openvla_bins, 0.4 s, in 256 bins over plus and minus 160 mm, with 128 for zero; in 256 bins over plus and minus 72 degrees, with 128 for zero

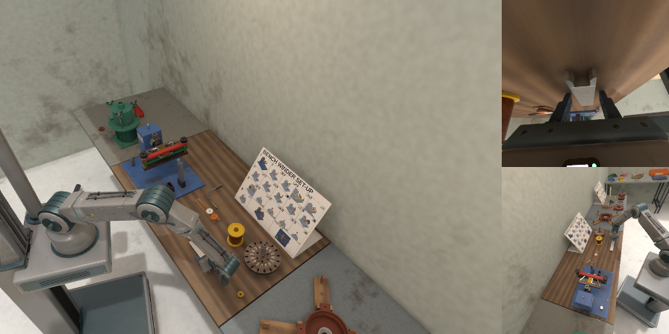R -197 366 1341, -52 7 85, -78 38 -50, 50. Base. Camera 2033, 9 -73 -68

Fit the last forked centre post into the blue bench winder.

128 128 128 128 128 128 49 128 128 128
